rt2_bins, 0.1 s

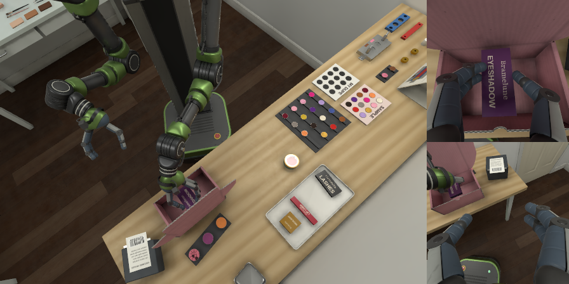R 470 -251 219, 76 11 -64, 14 -99 0, 92, tips 0 -55 146, 12 54 146, -12 54 146. L 672 -5 86, 58 34 -74, 38 -92 -12, 47, tips 0 34 146, 12 -27 146, -12 -34 147. Base. Camera 821 146 941, -40 -3 -92, 15 98 -10

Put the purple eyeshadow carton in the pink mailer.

0 128 128 128 128 128 128 70 128 128 128 128 128 128 128 128 128 128 129 117 128 128 128 190 128 128 128 128 127 128 128 128 128 128 128 128
